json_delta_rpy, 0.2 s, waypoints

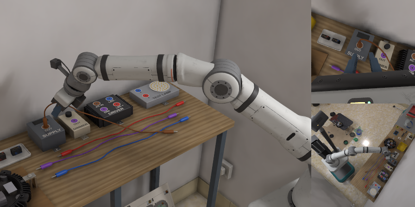R 648 574 136, 50 25 -83, 53 -84 7, 30. Camera -402 916 850, 70 -47 -54, -54 -84 4

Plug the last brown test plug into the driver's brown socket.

{"arm": {"position": {"x": -25.6, "y": -52.3, "z": 19.1}, "rotation": {"roll": -15.9, "pitch": -0.9, "yaw": 1.1}}}
